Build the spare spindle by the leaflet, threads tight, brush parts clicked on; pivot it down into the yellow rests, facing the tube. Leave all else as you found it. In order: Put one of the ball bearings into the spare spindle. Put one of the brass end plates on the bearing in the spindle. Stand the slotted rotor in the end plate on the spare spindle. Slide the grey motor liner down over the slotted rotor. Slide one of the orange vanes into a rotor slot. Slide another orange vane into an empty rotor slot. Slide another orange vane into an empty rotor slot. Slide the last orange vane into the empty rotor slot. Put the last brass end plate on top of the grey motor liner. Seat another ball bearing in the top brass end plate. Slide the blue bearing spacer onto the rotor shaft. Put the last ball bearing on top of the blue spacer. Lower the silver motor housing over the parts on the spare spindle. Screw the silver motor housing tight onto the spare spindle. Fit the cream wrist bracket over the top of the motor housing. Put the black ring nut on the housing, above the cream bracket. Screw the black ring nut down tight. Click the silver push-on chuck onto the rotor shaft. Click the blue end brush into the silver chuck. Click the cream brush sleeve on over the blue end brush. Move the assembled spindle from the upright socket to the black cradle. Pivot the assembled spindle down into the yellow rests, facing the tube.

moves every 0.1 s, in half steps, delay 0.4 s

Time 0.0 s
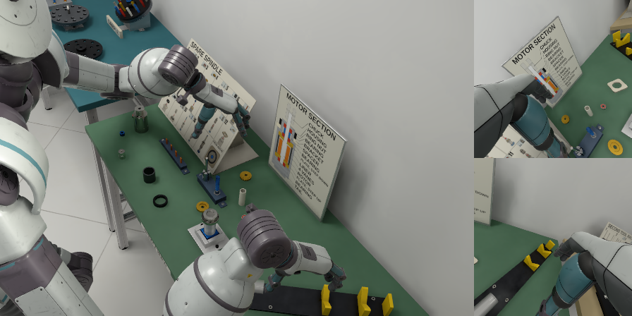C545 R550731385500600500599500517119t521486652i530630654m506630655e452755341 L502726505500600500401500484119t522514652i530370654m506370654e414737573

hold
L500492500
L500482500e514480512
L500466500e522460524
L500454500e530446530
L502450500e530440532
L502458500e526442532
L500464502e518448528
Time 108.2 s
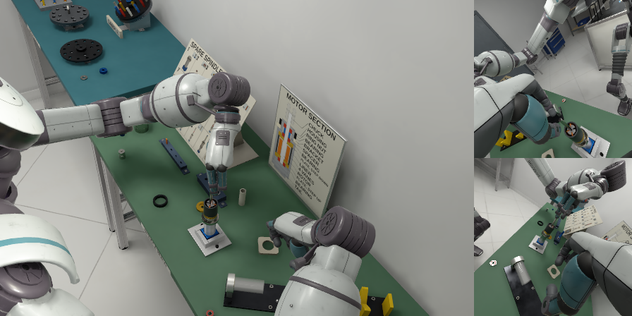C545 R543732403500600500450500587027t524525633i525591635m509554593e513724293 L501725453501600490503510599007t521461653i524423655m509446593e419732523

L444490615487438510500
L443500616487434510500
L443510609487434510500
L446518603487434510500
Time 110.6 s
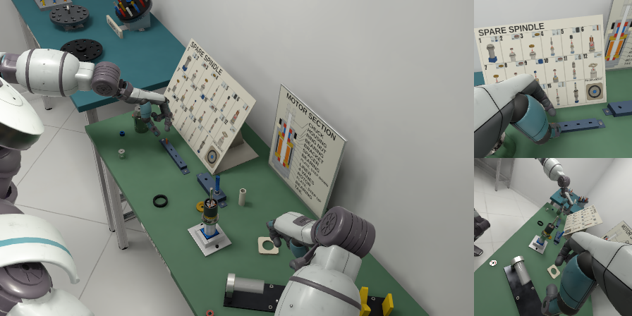C545 R543732403500600500450500587027t524525633i525591635m509554593e513724293 L453765547529590469427500432007t521461653i524423655m509446593e303705537

hold
hold
L505502504
L511506509
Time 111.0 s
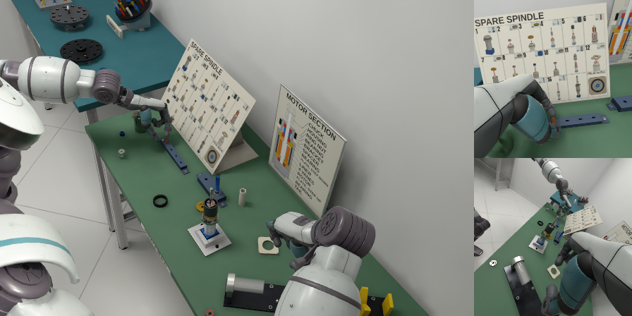C545 R543731403500600500450500587027t524525633i525591635m509554593e513724293 L453770547529591469427501432007t521461653i524423655m509446593e303709536

L514508511
L512510510
L509512508
L506516505
L503516503
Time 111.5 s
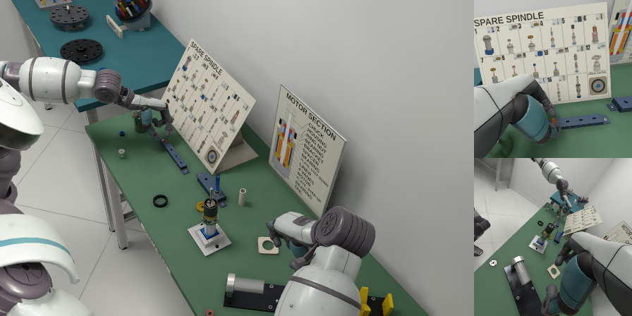C545 R543731403500600500450500587027t524525633i525591635m509554593e513724293 L454771548529591470427501432007t521461653i524423655m509446593e304711536

L502516501
L502514501
L500512500
L500506500
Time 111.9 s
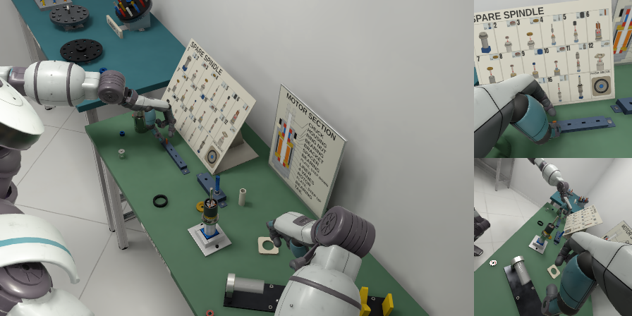C545 R543732403500600500450500587027t524525633i525591635m509554593e513724293 L456773550529591469427500432007t521461653i524423655m509446593e306716535

hold
hold
Lt500501500
Lt500497500i500503500
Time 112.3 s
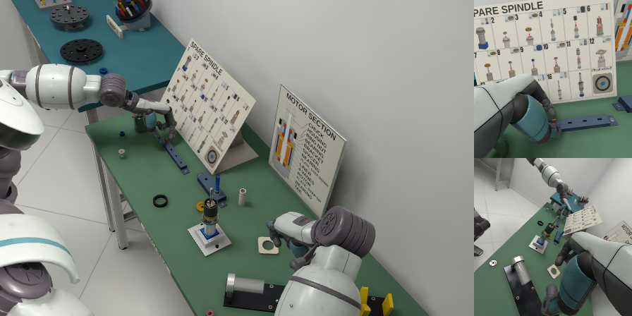C545 R543732403500600500450500587027t524525633i525591635m509554593e513724293 L456776550529591470427501432007t521461653i524423655m509446593e306718535

Lt500496500i500504500
Li500504500
Lt500497500i501505500
Lt500497500i501505500
Lt500497500i501505500
Lt500497500i500505500
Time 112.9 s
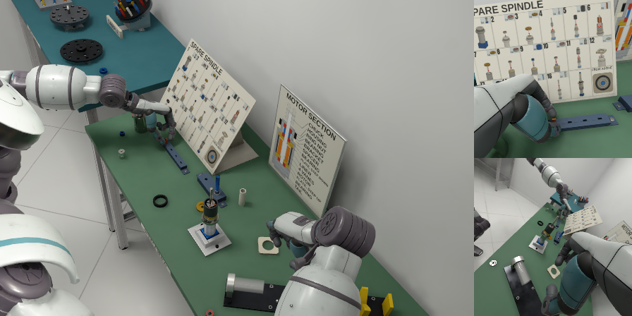C545 R543732403500600500450500587027t524525633i525591635m509554593e513724293 L456777550529591470427501432003t521459653i524425655m509446593e306718535

Lt500497500i500505500
Lt500497500
Lt500501500i500502500
Lt500497499i501504498m500500499
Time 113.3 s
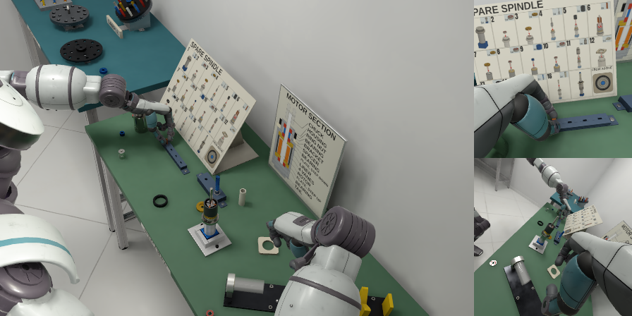C545 R543732403500600500450500587027t524525633i525591635m509554593e513724293 L456777550529591470427501432000t522455653i525431655m509446593e306718535

Lt500494498i501507497m500500496
Lt501490497i502509496
Li501508497m500500496
Lm500500496
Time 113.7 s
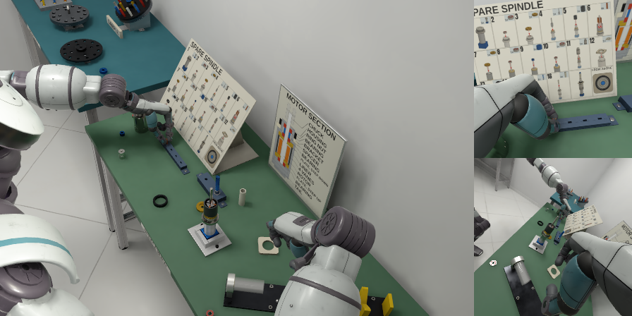C545 R543731403500600500450500587027t524525633i525591635m509554593e513724293 L456776550529591470427501432000t522455653i525433656m509446593e306718535

Lt501492498m500500496
Lm500500496
Lm500500496
hold
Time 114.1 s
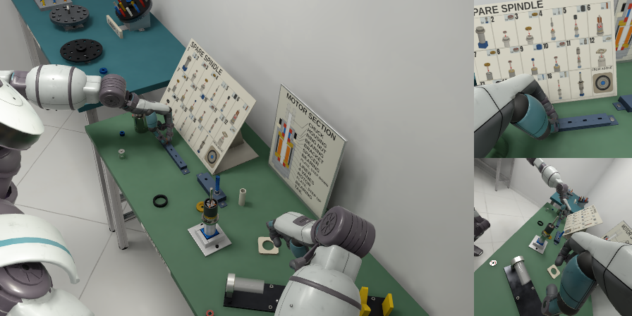C545 R543732403500600500450500587027t524525633i525591635m509554593e513724293 L456777550529591470427501432000t521453653i525435654m509445589e306718535

L500490500m500500496
L500474500
L503452497500502500500
L505432491500506500500m500499498
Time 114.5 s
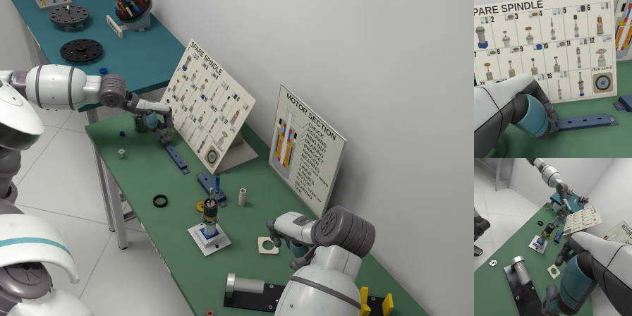C545 R543732403500600500450500587027t524525633i525591635m509554593e513724293 L456777550529591470427501432000t521453653i525435655m509445583e306718535

L509420479500516500500
L516418469500530500500
L524420455500542500500
L530422442498552499500
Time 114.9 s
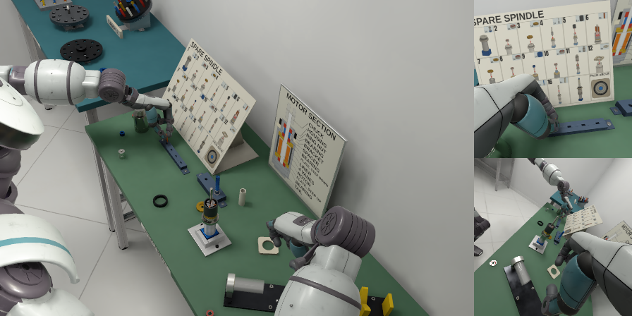C545 R543731403500600500450500587027t524525633i525591635m509554593e513724293 L457769550529591469426501432000t521453653i525435655m509445580e306715536

L536426428497560500500
L541432419497566500500
L543438414497570500500
L544446409497572500500
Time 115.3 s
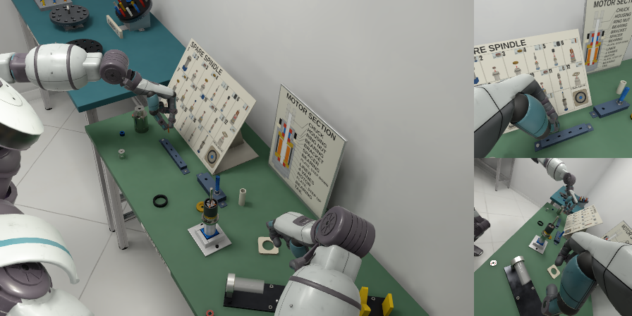C545 R543731403500600500450500587027t524525633i525591635m509554593e513724293 L460752542521591464413501452000t521453653i525435655m509444579e309710539

L544452409497572500500
L544458409497570500500
L544462409499570502500
L544466406499572502500
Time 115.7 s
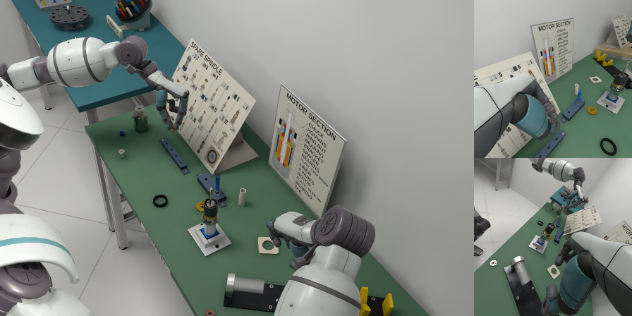C545 R543731403500600500450500587027t524525633i525591635m509554593e513724293 L467738524502591458400501498000t521453653i525435655m509444579e327721542

L546470403499572502500
L546476400499570502500
L545480395499570502500e655492467
L548482389498570499500e642462472
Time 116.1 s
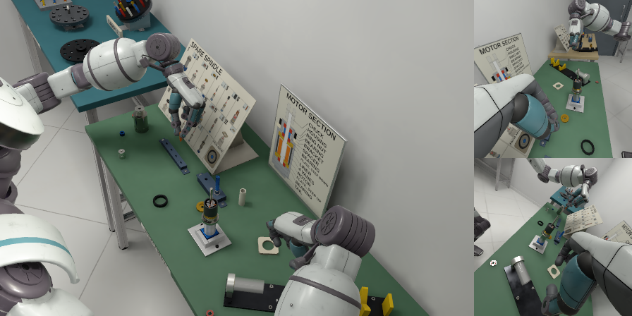C545 R543731403500600500450500587027t524525633i525591635m509554593e513724293 L475729505481591462412501547000t521453653i525435655m509444579e358730543

L548488386498568499500e632434479
L546496388500564500500e621424476
L541510397499554502500e607432471
L536522410500544500500e587442471
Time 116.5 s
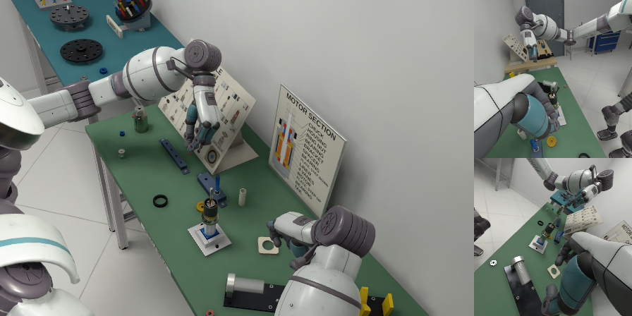C545 R543732403500600500450500587027t524525633i525591635m509554593e513724293 L484724484464590476447501585000t521453653i525435655m509444579e391731538

L525536435498530499500e560468474
L517542457498518499500e536498475
L508542478498510499500e518516481
L503536490t502492498i501507498e502518491
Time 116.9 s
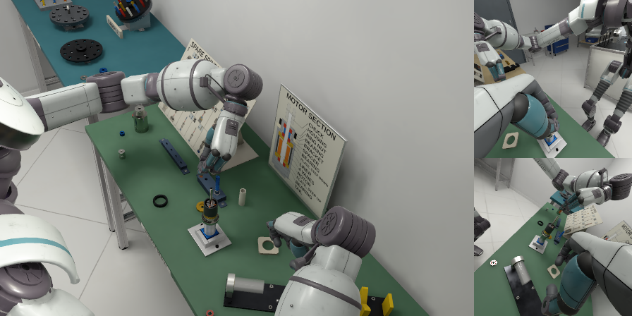C545 R543732402500600500450500587027t524525633i525591635m509554593e513724293 L493725462457590494489501599000t521453653i525435655m509444579e417716532

L501524498
L500510500
hold
hold
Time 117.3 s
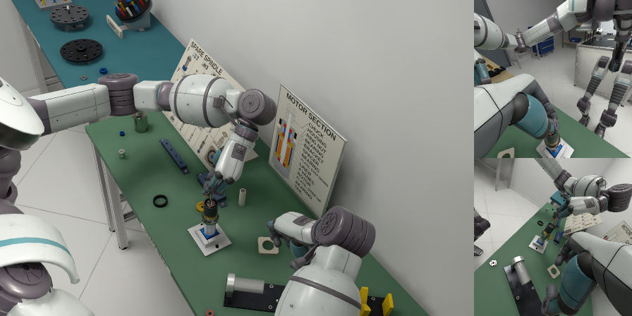C545 R543732403500600500450500587027t524525633i525591635m509554593e513724293 L496733454457590500503502600000t521453653i525435655m509444579e427714527

hold
L500502500
L503506497
L503508497
L503508497
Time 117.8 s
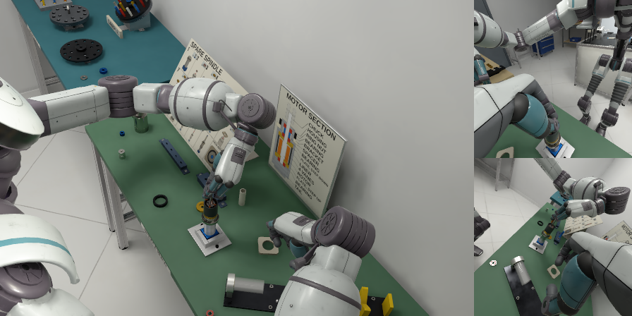C545 R543731403500600500450500587027t524525633i525591635m509554593e513724293 L496735454457590500503502600000t522452653i525434655m509444579e426715527

L501506498
L500506500
L500506500
hold
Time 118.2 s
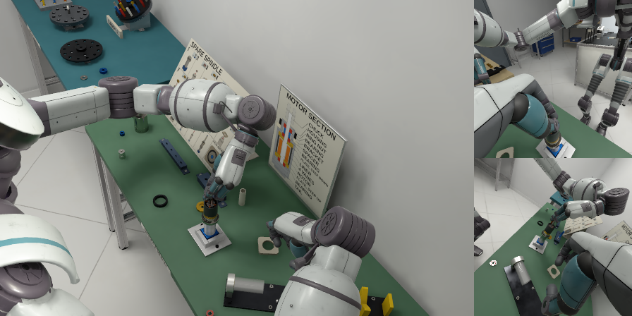C545 R543732403500600500450500587027t524525633i525591635m509554593e513724293 L496736453457590500503502600000t522452653i525434655m509444579e426716526

L500504500
L500504500
L500508500
L500510500
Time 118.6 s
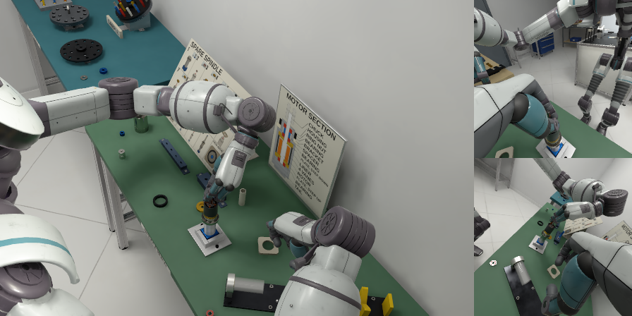C545 R543731403500600500450500587027t524525633i525591635m509554593e513724293 L496738453457590500503502600000t522452653i525434655m509444579e426717526

L500508500
L500504500
L500502500
hold
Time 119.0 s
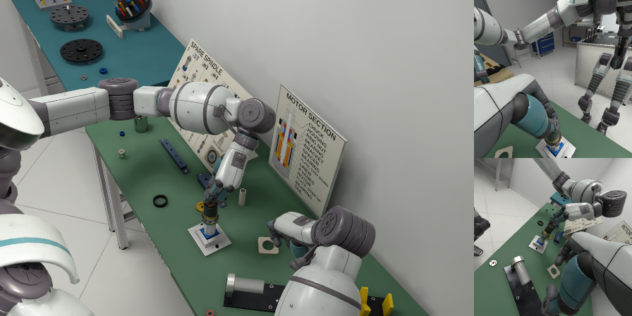C545 R543731403500600500450500587027t524525633i525591635m509554593e513724293 L496739453457590500503502600000t522452653i525434655m509444579e426717526

hold
Lt502495498i501506498
Lt500499500i500502500
Lt500501500i500499500
hold
Lt500501500i500498500
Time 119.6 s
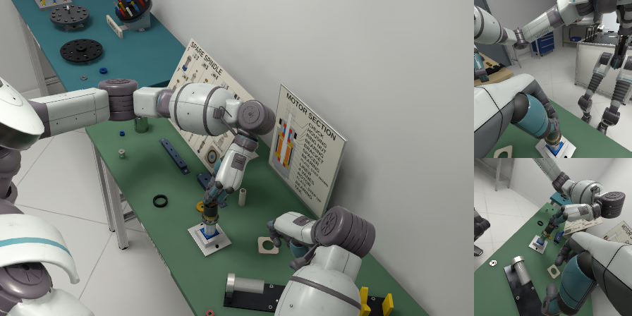C545 R543731403500600500450500587027t524525633i525591635m509554593e513724293 L496740453457590500503502600000t522452653i525434655m509444579e426718526

Li499496500
Lt500502499i499493499
Lt501505499i499488498m500501505
Lt500506500i498485498m500502509
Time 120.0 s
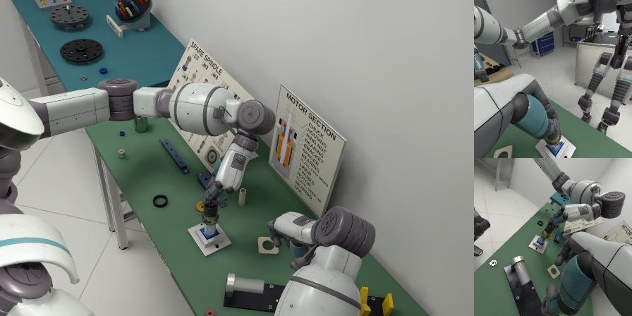C545 R543732403500600500450500587027t524525633i525591635m509554593e513724293 L496740453457590500503502600000t521455653i525435655m509444579e426718526

Lt500503500i499492500m500501508
Lt500500501i500499502m500500503
L500498500i500503501m500500503
Lt500499500
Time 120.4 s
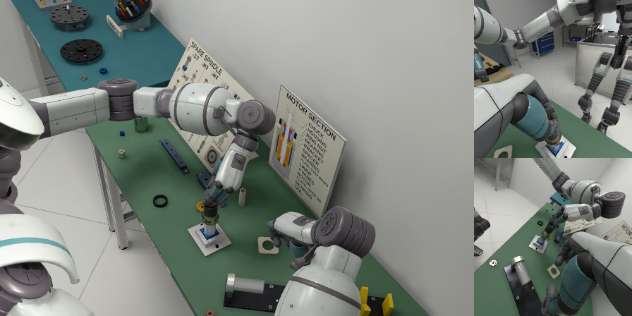C545 R543732403500600500450500587027t524525633i525591635m509554593e513724293 L496740453457590500503502600000t521457653i525431654m509445580e426718526

L500498500
L500496500m500500503
L500482500
L502466501m500500503
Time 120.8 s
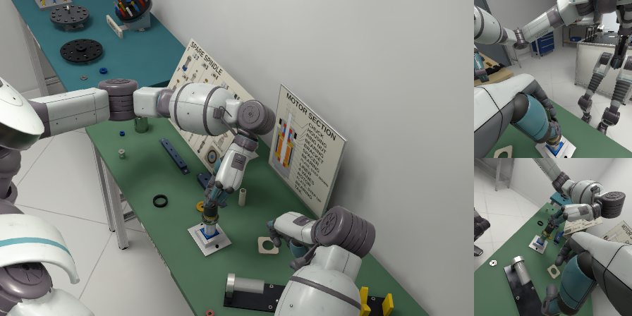C545 R543732403500600500450500587027t524525633i525591635m509554593e513724293 L496740453457590500503502600005t522460653i524423655m509446587e426718526

L502448501
L500440500e512466505
L500438500
L500442500
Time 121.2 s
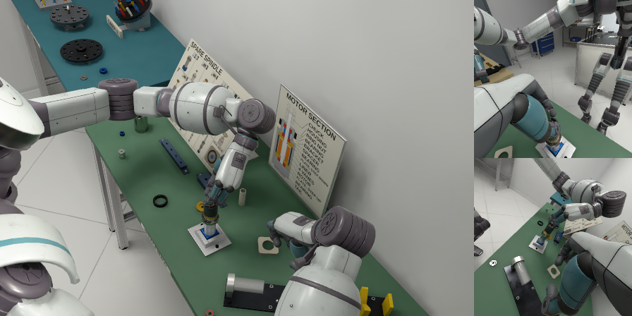C545 R543732403500600500450500587027t524525633i525591635m509554593e513724293 L496738453457590500503502600004t522459653i524424655m509446591e426717526

L500456500m500499500e506460508
L500468500e503450513
L500484500e501468508
hold
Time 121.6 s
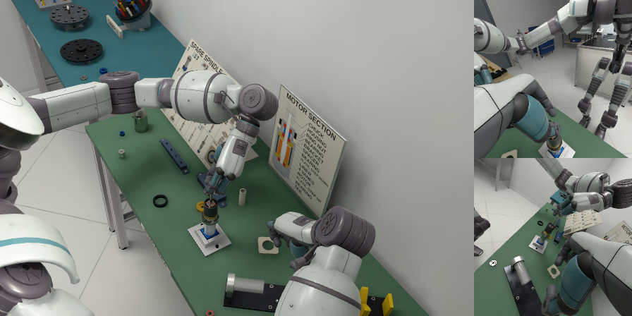C545 R543731403500600500450500587027t524525633i525591635m509554593e513724293 L496726453458591500503501600004t522459653i524424655m509446593e428711527

hold
L502500501
hold
hold
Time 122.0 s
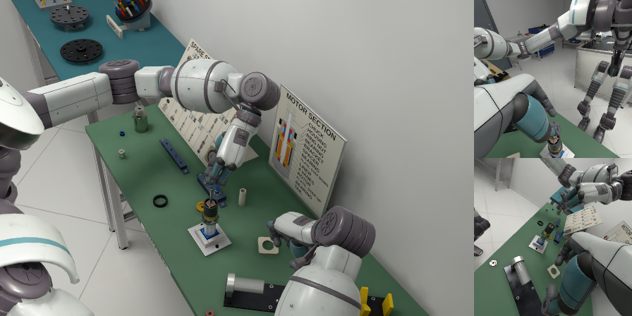C545 R543731403500600500450500587027t524525633i525591635m509554593e513724293 L496719453457590500503501600004t522459653i524424655m509445593e429703528

Lt500502501i500497501
Lt499514503i498483503
Lt500532503i498464502
Lt500542500i498455498
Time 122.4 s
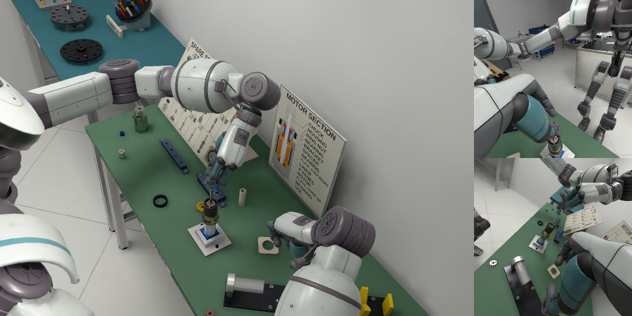C545 R543731403500600500450500587027t524525633i525591635m509554593e513724293 L496719453457590500503502600004t522459653i524424655m509445593e429703528

Lt501540496i500464495
Lt500526495
hold
Lt500505499
hold
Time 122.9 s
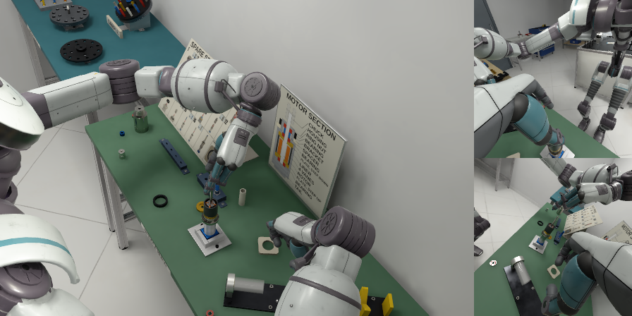C545 R543732403500600500450500587027t524525633i525591635m509554593e513724293 L496719453457590500503502600049t521488656i521390657m509445593e429703528

hold
hold
hold
hold
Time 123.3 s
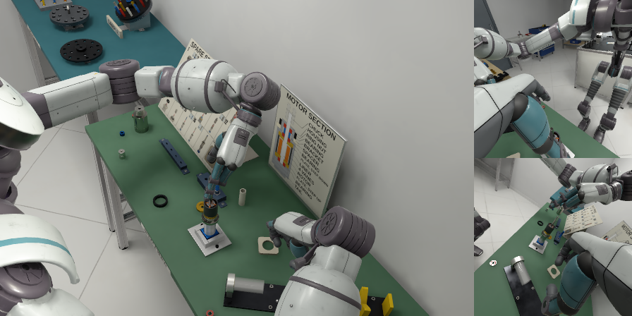C545 R543732403500600500450500587027t524525633i525591635m509554593e513724293 L496719453457590500503502600083t521513652i522373654m509445593e429703528

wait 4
L497498503t500496501i500501500
L493492518501496498500t500492501i500504501
L489488535501488496500t500489501i500507501
L481492554502480494500t500489500i500507499
L474504566504476493500t499490500i499507499e428496547
L475522565505472491500t499490500e416502548
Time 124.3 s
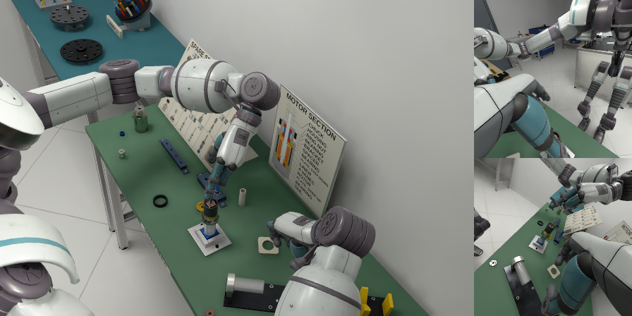C545 R543732403500600500450500587027t524525633i525591635m509554593e513724293 L496719453457590500503502600083t522513652i522374654m509445593e429703528

L478540557503470490500t500489500i500505499e413512542
L482560547505466488500t501490497i500507499
L483576543506460487500t501489491i500509496
L482592537507452485500t502489484i501510490
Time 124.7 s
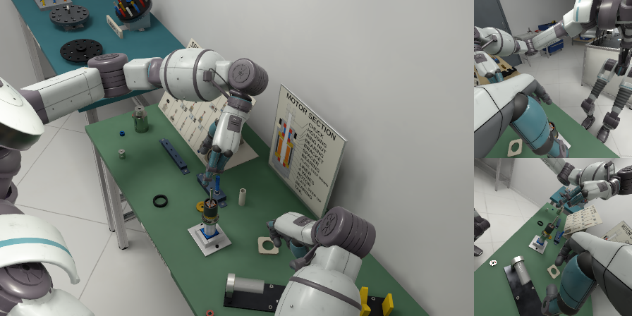C545 R543732403500600500450499587027t524525633i525591635m509554593e513724293 L493718464461592496490500599063t522499653i522386656m509445593e418702536

L483604533508448481500t502491484i502510486
L485616524509446479500i503509485e377532520
L486624517508446481500t500496495i501504492e386530512
L490624510507454482500t500497498i501504495e408534502
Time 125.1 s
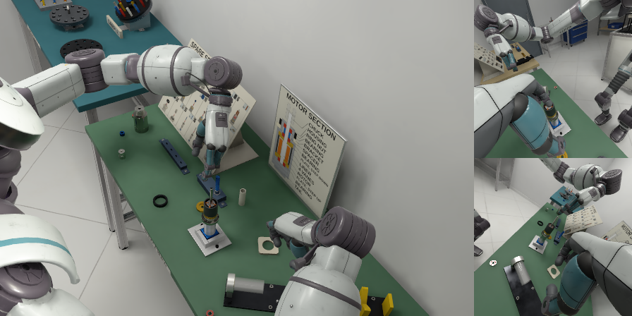C545 R543732403500600501450499587027t524525633i525591635m509554593e513724293 L489730474471595491465498594045t522486650i522395654m509445593e398707544

L492614506504466485500t500497499i499500502e431536495
L497596503503480490500t500502500i500500499
L499580502t500503502
L500558500t500500502i500502498m500500499
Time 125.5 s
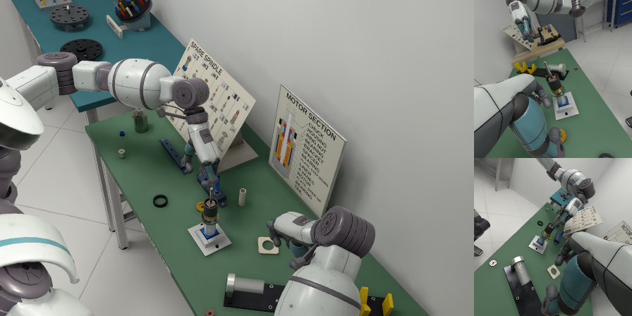C545 R543731403500600500450499587027t524525633i525591635m509554593e513724293 L487754480487598489431499573029t524476634i524408637m509445593e374714548

L500540500t500500499i500500499m499500500
L500520497t500499499
Lt500497498i500502499m500500499
L500500500t500499499i500501500m500500501
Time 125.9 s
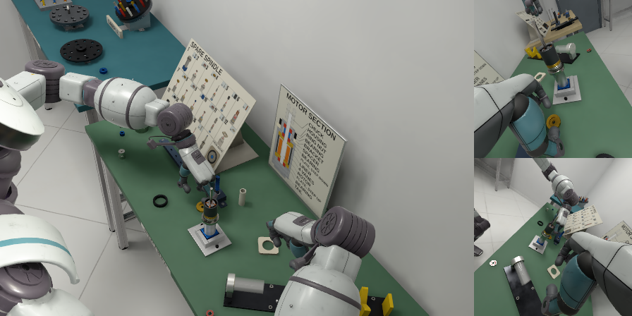C545 R543731403500600500450500587027t524525633i525591635m509554593e513725293 L486775481495599490420502560029t524476634i524408636m509445593e365721547

Lt500499499i500503499m501500500
Li500499500m500500501
L504502498
L508504499i500499500
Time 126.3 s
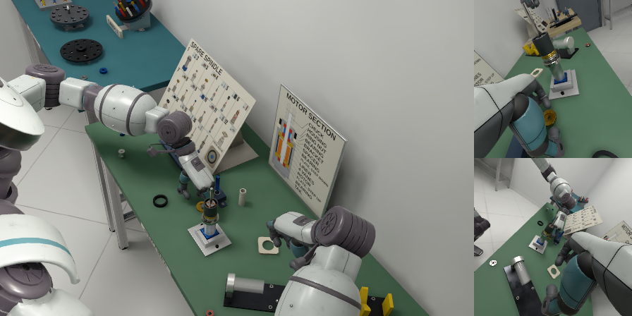C545 R543731403500600500450500587027t524525633i525591635m509554593e513724293 L486781481496599490420503560027t524475634i525409635m508445592e364723546

L511506499
L510506500
L510506498500502500500
L510506498
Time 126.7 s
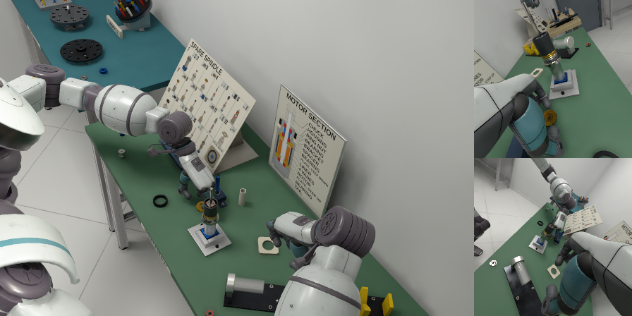C545 R543731403500600500450500587027t524525633i525591635m509554593e513725293 L487781481496599490420503561026t524474633i525409635m509445593e365723546

L510506498
L508506499
L508508499
L506510499
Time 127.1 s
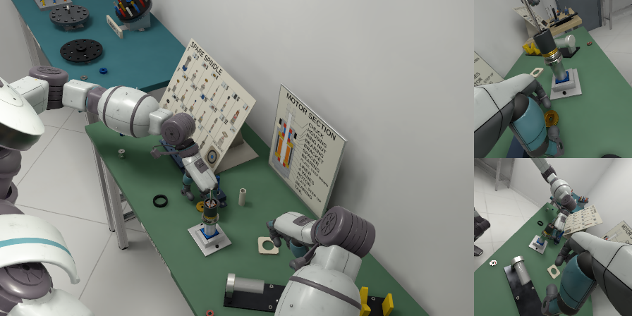C545 R543731403500600500450500587027t524525633i525591635m509554593e513725293 L489782481495599490421503561026t524474633i525409635m508445593e367724545

L503510500
L503510500
L503508500
L501508498
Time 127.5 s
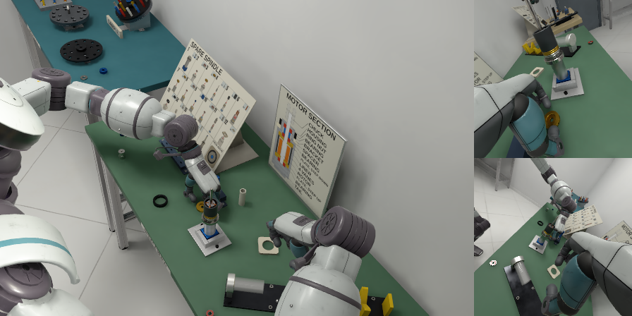C545 R543731403500600500450500587027t524525633i525591635m509554593e513725293 L491784480495599490421503561026t524474633i525409635m508445593e369726545

L500506500
L500506500
L500504500
L500504500
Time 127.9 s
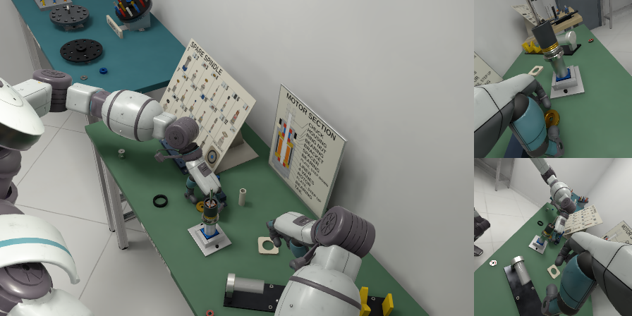C545 R543732403500600500450500587027t524525633i525591635m509554593e513725293 L492786480495599490421503561026t524474633i525409635m508445593e369727544

L500506500
L500500500
Lt501501501
hold
Lt500501501
hold
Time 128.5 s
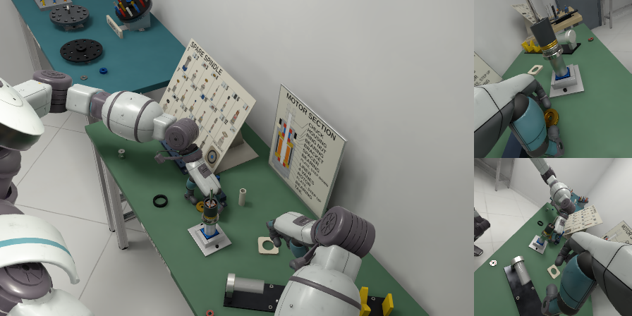C545 R543731403500600500450500587027t524525633i525591635m509554593e513724293 L492787480495599490421502561026t524474632i525409635m508445593e369727544

hold
L500496500t500499500
L500490500t500496500i500504500
Lt500495500
Li501504501
Lt500497500i501504501
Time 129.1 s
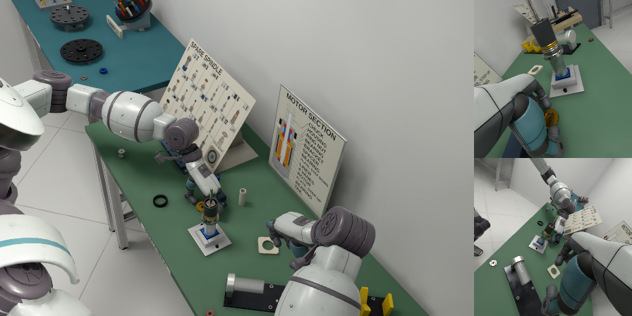C545 R543731403500600500450500587027t524525633i525591635m509554593e513725293 L492787480495599490421503561026t524474633i525409635m508445593e369727544

Li501505500
Lt500503500i500505500
Lt500502500i500501500
L500500500t500499499i500502499m500500498
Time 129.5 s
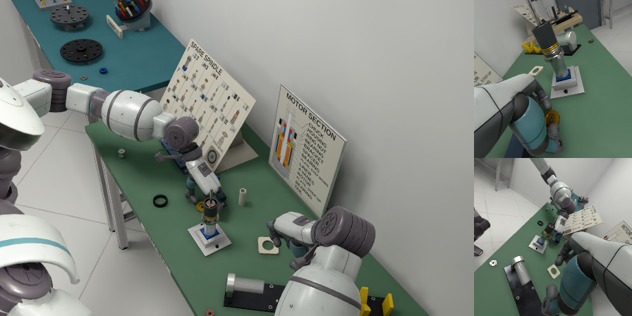C545 R543731403500600500450500587027t524525633i525591635m509554593e513725293 L492785480495599490421503561020t524470633i525413635m508445593e369727544

Lt500497499i500502499m500501496
Lt500496499i500503499
Lt500496499i501505499m500500496
L500498500t500496499i501506498m500500496
L500484500t500495499m500500496
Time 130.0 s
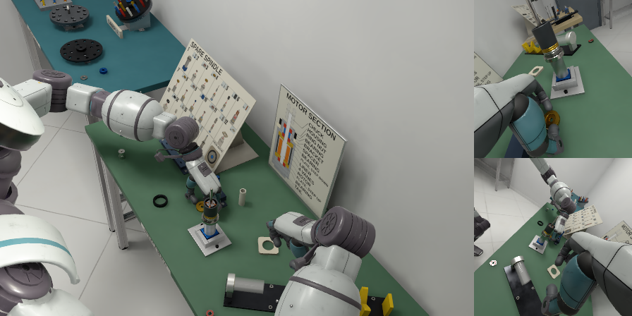C545 R543732403500600500450500587027t524525633i525591635m509554593e513725293 L492785480495599490421503561019t524471633i526417635m508445593e369727544

L501466498t500494498i501507497m500500496
L501440498
L501418496502496501500m500500496
L504396493502488501500e508458515
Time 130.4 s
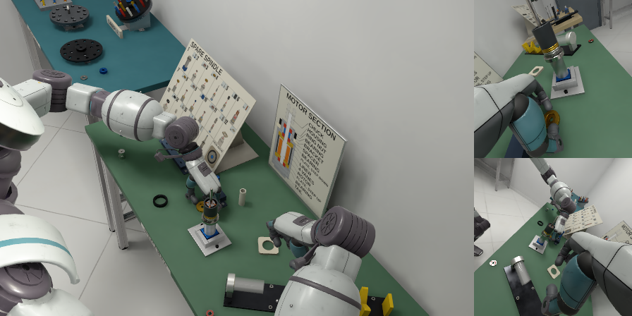C545 R543731403500600500450500587027t524525633i525591635m509554593e513725293 L492785480495599490421503561018t524469634i526417636m508446587e369727544

L505384488500482500500m500500497e511454515
L505382481500478500500m500499498e511456515
L506388474499476502500e519462511
L510394466499476502500e530464507
